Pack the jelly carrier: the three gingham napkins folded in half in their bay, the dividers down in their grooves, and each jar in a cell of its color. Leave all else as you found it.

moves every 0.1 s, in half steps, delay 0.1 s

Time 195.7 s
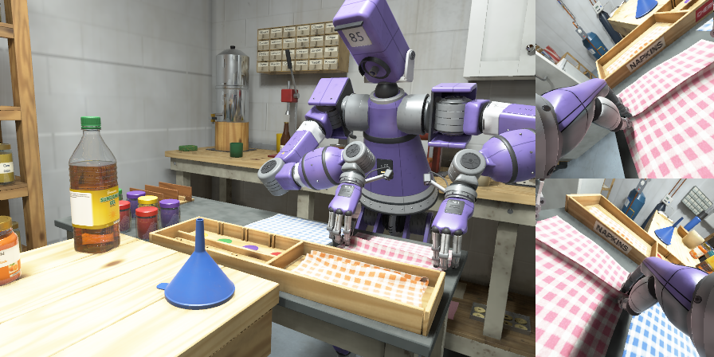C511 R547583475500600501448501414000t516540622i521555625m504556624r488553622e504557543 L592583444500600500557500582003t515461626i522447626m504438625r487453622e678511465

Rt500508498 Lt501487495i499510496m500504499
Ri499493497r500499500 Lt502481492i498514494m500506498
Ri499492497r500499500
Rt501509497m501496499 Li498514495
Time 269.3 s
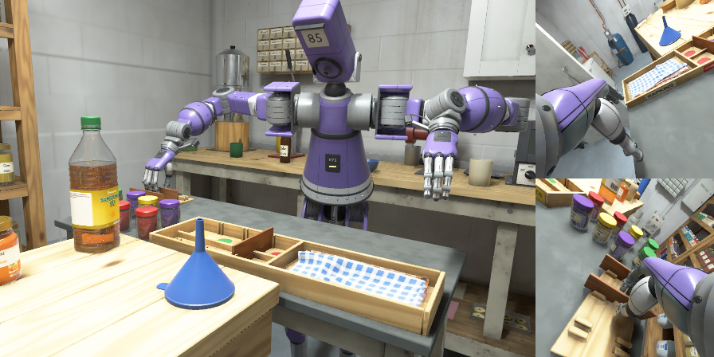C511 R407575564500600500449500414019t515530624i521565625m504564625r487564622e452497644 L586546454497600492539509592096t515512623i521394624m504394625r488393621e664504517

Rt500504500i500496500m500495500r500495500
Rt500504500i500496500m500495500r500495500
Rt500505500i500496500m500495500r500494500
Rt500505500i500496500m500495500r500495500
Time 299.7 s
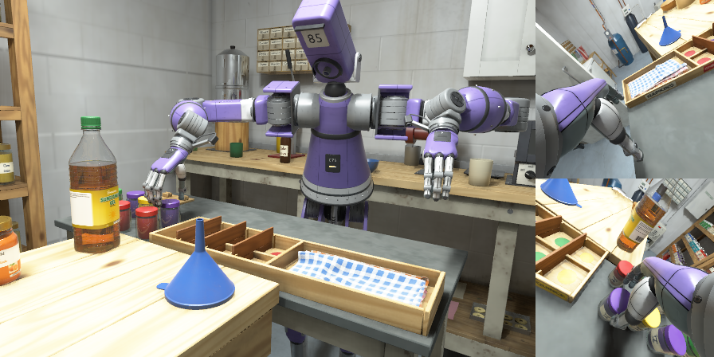C511 R430567499500600500445500416069t515505624i521589626m504588625r488589621e428509594 L586546454497600492539509592096t515512623i521394624m504394625r488393621e663504517

R500516500
hold
hold
hold
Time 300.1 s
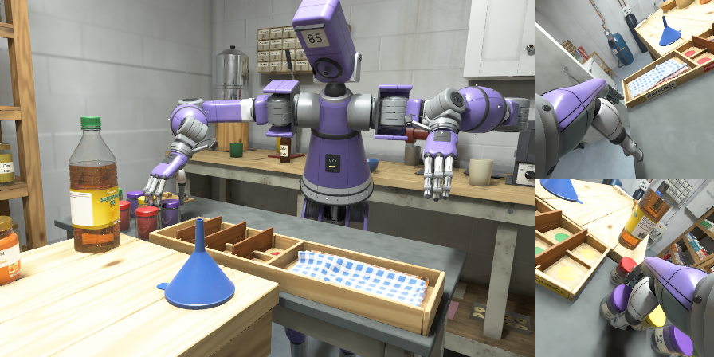C511 R430569499500600500445500416069t515505624i521589626m504588625r488589621e428509594 L586546454497600492539509592096t515512623i521394624m504394625r488393621e663504517

Rt500507500i500496500m500495500r500495500
hold
Ri500496500m500495500r500495500
Rt500505500i500496500m500495500r500495500
Rt500504500i500496500m500495500r500495500
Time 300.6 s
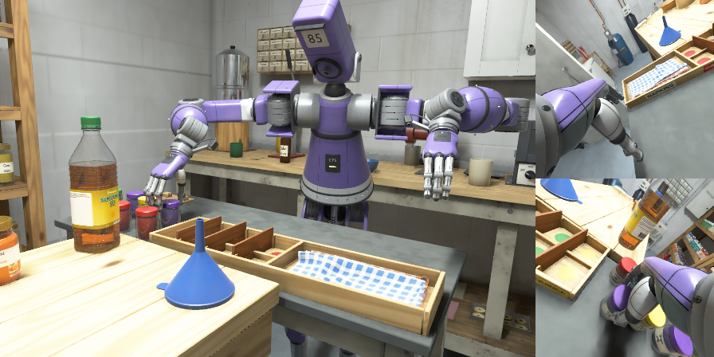C511 R431569499500600500445500416057t515511624i521585626m504583625r488583621e428509594 L586546454497600492539509592096t515512623i521394624m504394625r488393621e663504517

Rt500499500i500496500m500495500r500495500
Ri500495500m500495500r500495500
Ri500495500m499500500r500495500
Ri500495500r500495500
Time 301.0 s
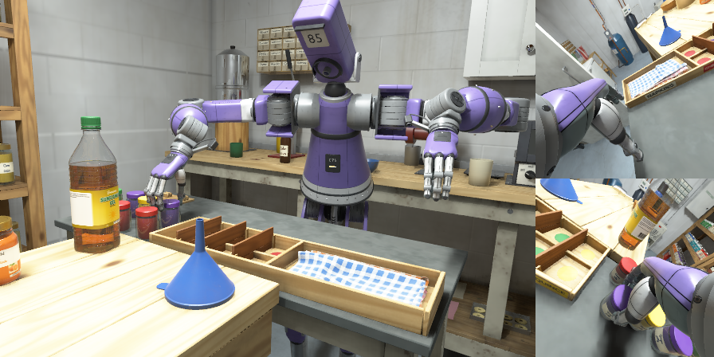C511 R430569499500600500445500416053t515511624i521579626m504579625r488577622e428509594 L586546454497600492539509592096t515512623i521394624m504394625r488393621e663504517

Ri500498500r500495500
Rt500512499i500494499m500496499r500498500
Rt501525497i500488498m501492499r500499500
Rt502533493i500482496m501490498
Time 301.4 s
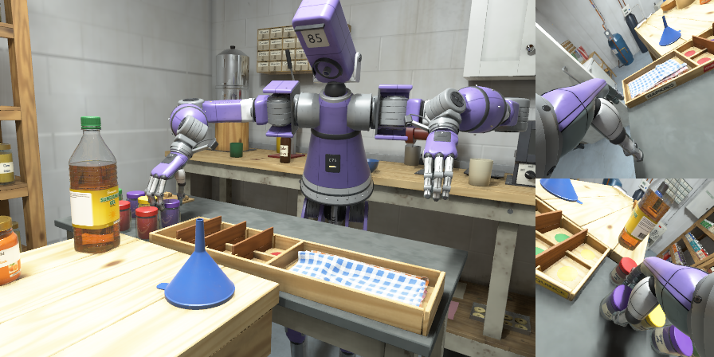C511 R431569499500600500445500416049t515514624i521578625m504578625r488573621e428509594 L586546454497600492539509592096t515512623i521394624m504394625r488393621e663504517

hold
Rt502532492i499479495m500488497r500498500
hold
Rr500498500
Rt503531492
hold
R500498500
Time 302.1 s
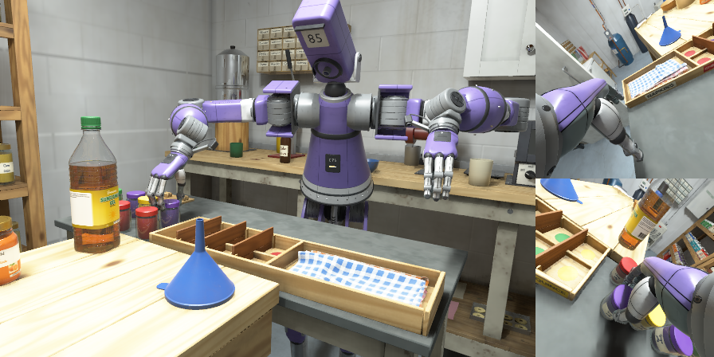C511 R431569499500600500445500416048t515515624i521577625m503578625r488571621e428509594 L586546454497600492539509592096t515512623i521394624m504394625r488393621e664504517

R500490500
R500476500
R502462498
R506446495
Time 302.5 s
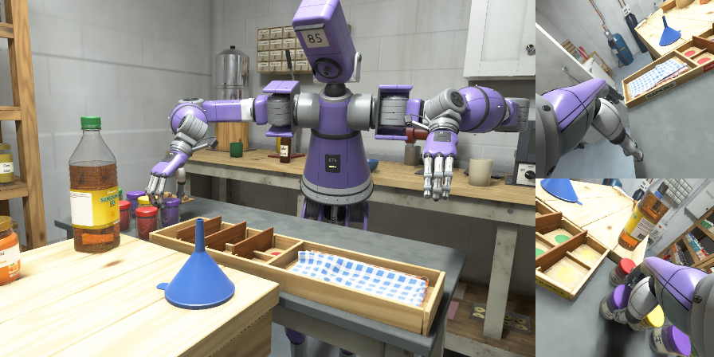C511 R430566499500600500445500416048t516515624i521577625m503578625r488571621e428509594 L586546454497600492539509592096t515512623i521394624m504394625r488393621e663504517

R513434490
R524434483e497486478
R537444472
R547456456
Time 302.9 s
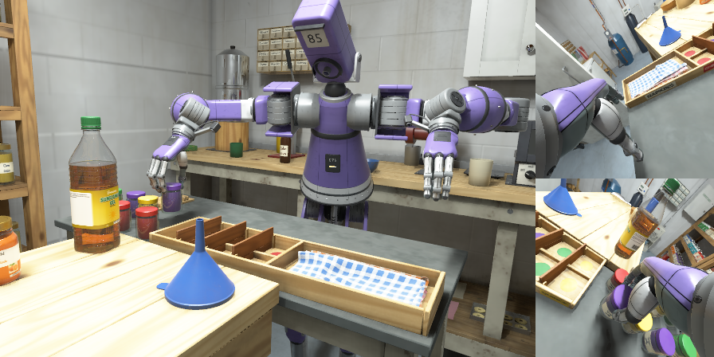C511 R434554497500600500445500416048t516515624i521577625m503578625r488571621e428506590 L586546454497600492539509592096t515512623i521394624m504394625r488393621e664504517

R556474445
R557484435
R558492429
R557496421e519500403
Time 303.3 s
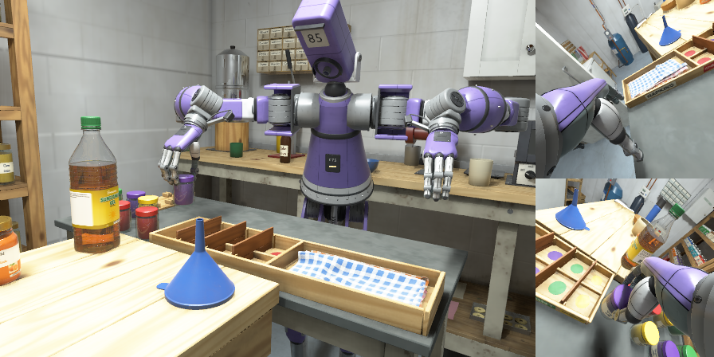C511 R445549485500600500445500416048t516515624i521577625m503578625r488571621e429507573 L586546454497600492539509592096t515512623i521394624m504394625r488393621e663504517

R557498415e527498400
R556496411500500500500e533498402
R556496411e539500405
R553498415e543500415
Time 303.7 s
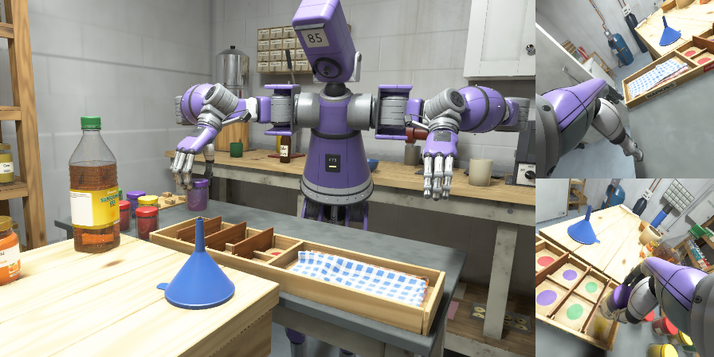C511 R457549468500600501445501416048t516515624i521577625m503578625r488571621e436507553 L586546454497600492539509592096t515512623i521394624m504394625r488393621e663504517

R551498420
R546502430
R543502439
R542506445
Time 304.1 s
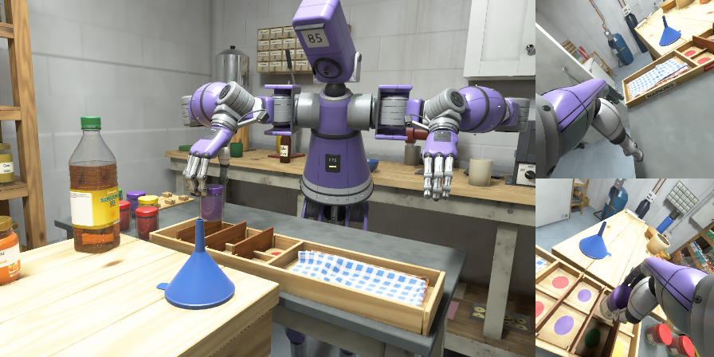C511 R467549452500600501445501416048t516515624i521577625m503578625r488571621e446507538 L586546453497600492539509592096t515512623i521394624m504394625r488393621e663504517

R540510449
R533514458
R525512469
R514506482
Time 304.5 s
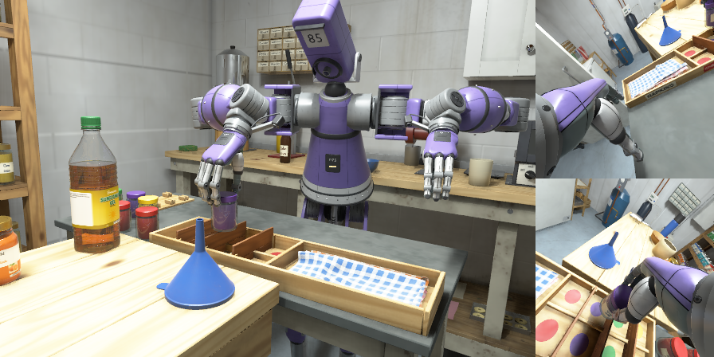C511 R475551442500600501445501416048t516515624i521577625m503578625r488571621e454509530 L586546453497600492539509592096t515512623i521394624m504394625r488393621e663504517

hold
hold
hold
R500512500t501531492i499480496m501488497
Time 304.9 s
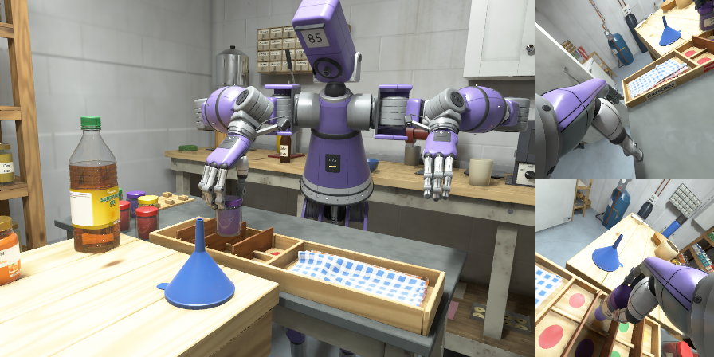C511 R476552441500600500445500416048t516515624i521577625m503578625r488571621e454509529 L586546454497600492539509592096t515512623i521394624m504394625r488393621e663504517

R500524500
R500536500e500510500
R500538500
R500540500
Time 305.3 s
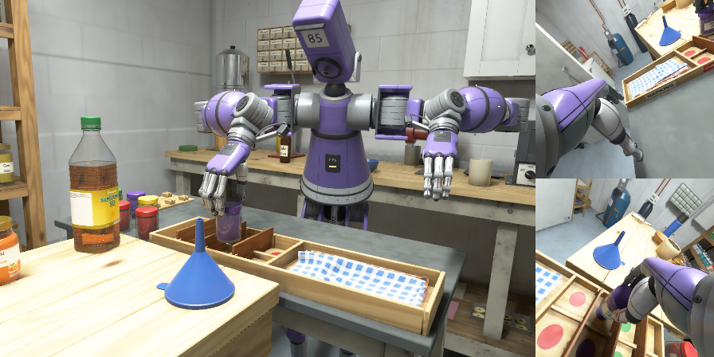C511 R476557441500600500445500416048t515515624i521578625m503578625r488571621e454511529 L586546454497600492539509592096t515512623i521394624m504394625r488393621e663504517

R500536500
R500528500
R500524502
R500516500
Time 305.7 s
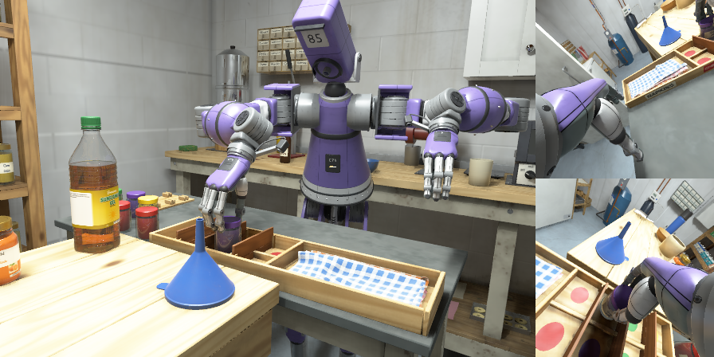C511 R476564441500600500445500416048t515515624i521578625m503578625r488571621e455515529 L586546453497600492539509592096t515512623i521394624m504394625r488393621e663504517

R500514500
R500508500
R500504500
hold
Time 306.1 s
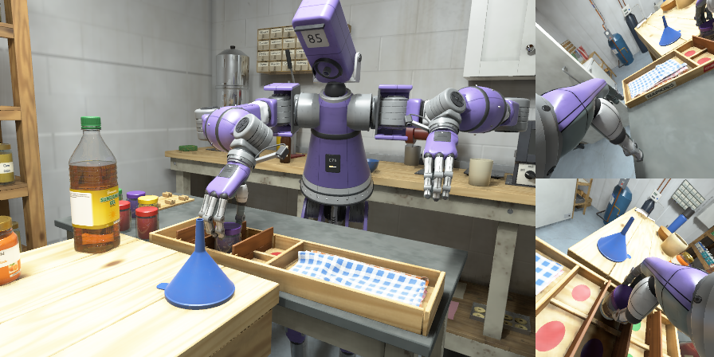C511 R476567441500600500445500416048t515515624i521577625m504578625r488571621e455516529 L586546454497600492539509592096t515512623i521394624m504394625r488393621e664504517

hold
R500504502t501516498i499490499m501494499
Rt499500500i500499500m500499500
Rt500499500i500501500m500501500r500501500
Rt500499500i500501500m500502500r500502500
Rt500499500i500502500m500502500r500503500
Rt500498500i500502500m500503500r500504500
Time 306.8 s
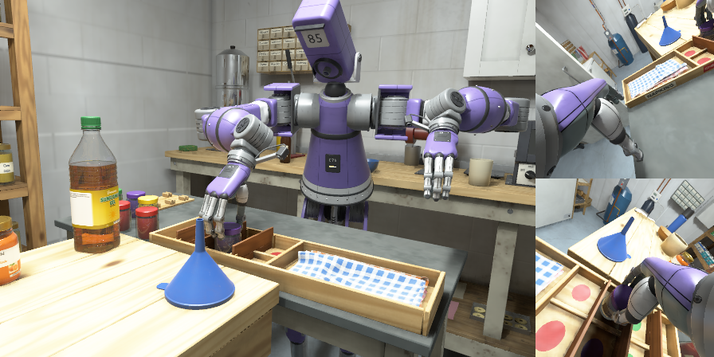C511 R476567441500600500445500416053t515512624i521580626m504580625r488572621e455516529 L586546454497600492539509592096t515512623i521394624m504394625r488393621e663504517

Rt500492500i500508500m500508500r500513500
Rt500491500i500511500m500509500r500516500
Rt500494500i500507500
hold
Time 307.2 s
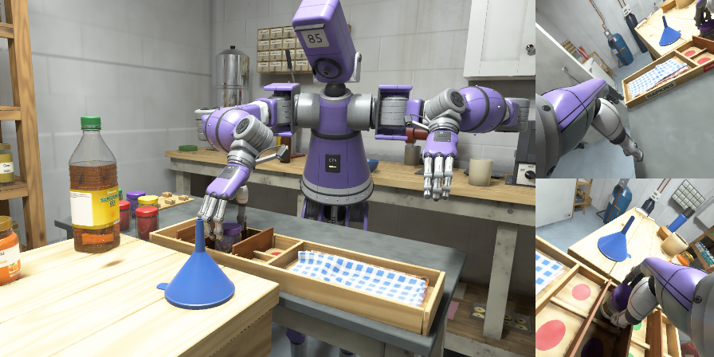C511 R476567441500600500445500416069t515505624i521589626m503588625r488586622e455516529 L586546454497600492539509592096t515512623i521394624m504394625r488393621e663504517

hold
hold
R500490498
R500480500
R498468500t500501500
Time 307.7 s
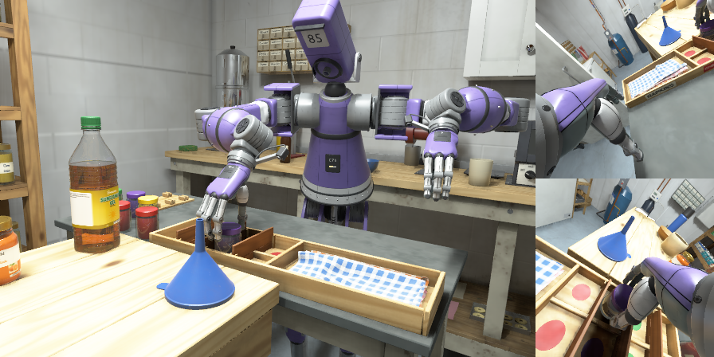C511 R476566441500600500445500416071t515504624i521589626m503589625r488590622e455515529 L586546454497600492539509592096t515512623i521394624m504394625r488393621e663504517

R494464503
R478460515
R457462531e463476532
R441476543e453484548
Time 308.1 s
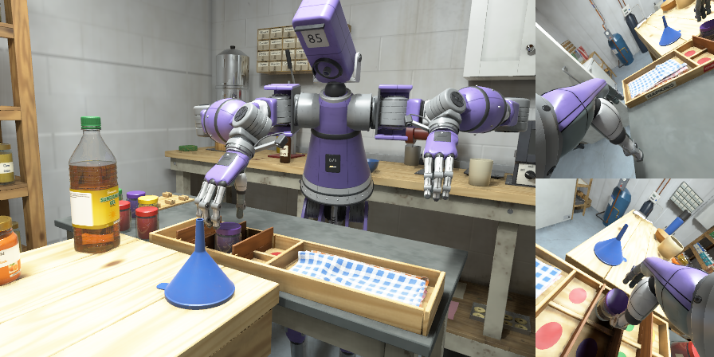C511 R473559443500600500445500416070t515505624i521589626m503589625r488590622e451512533 L586546453497600492539509592096t515512623i521394624m504394625r488393621e664504517

R433490546e454492552
R425502551e452498560
R416502558e450498572
R413502562e453500578
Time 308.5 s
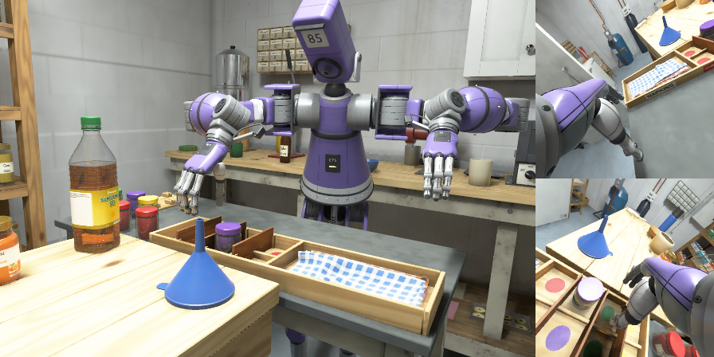C511 R459557453500600500445500416070t515505624i521589626m503589625r488590622e440510545 L586546453497600492539509592096t515512623i521394624m504394625r488393621e664504517

R411502563e459500577
R413504562e464496575
R412502560
R422502555
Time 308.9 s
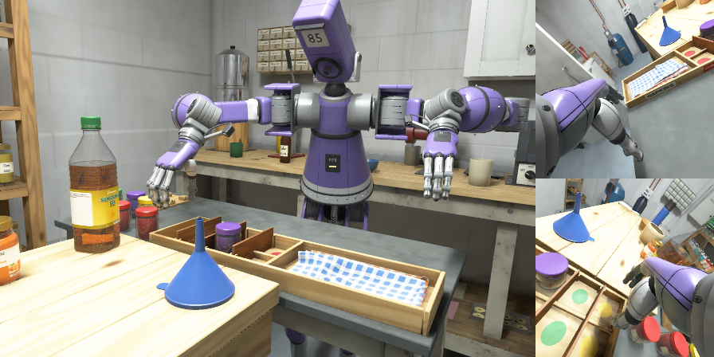C511 R441557466500600500445500416070t515505624i521589626m503589625r488590622e432510561 L586546454497600492539509592096t515512623i521394624m504394625r488393621e664504517

R427506551
R437516543
R442526539
R461534529
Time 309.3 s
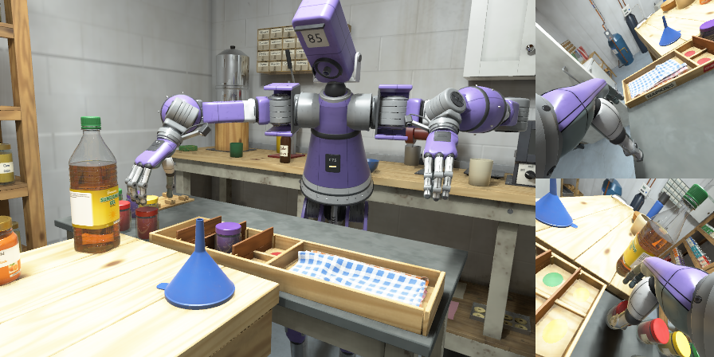C511 R426559475500600500446500416070t515505624i521589626m503589625r488590622e429510572 L586546454497600492539509592096t515512623i521394624m504394625r488393621e664504517

R478536517
R491534505
R498532500
R502524500
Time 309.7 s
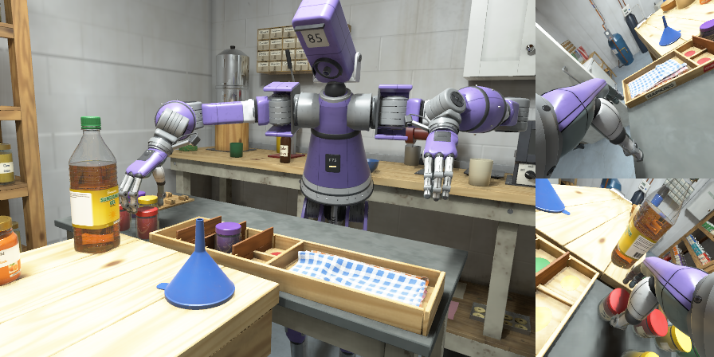C511 R421566478500600500445500416070t515505624i521589626m503589625r488590622e429512574 L586546454497600492539509592096t515512623i521394624m504394625r488393621e664504517

R500518500
hold
hold
hold
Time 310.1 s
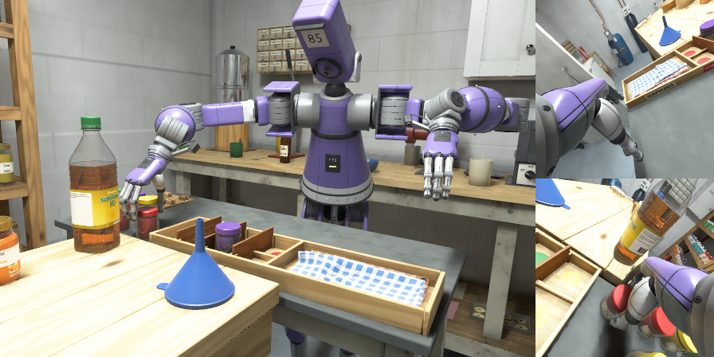C511 R421569478500600500445500416070t515505624i521589626m503589625r488590622e429513574 L586546454497600492539509592096t515512623i521394624m504394625r488393621e664504517

Rt500503500i500498500m500497500r500497500
Rt500505500i500496500m501495500r500495500
Rt500505500r500495500
Rt500505500i500496500m500495500r500495500
Rt500505500i500496500m500495500r500495500
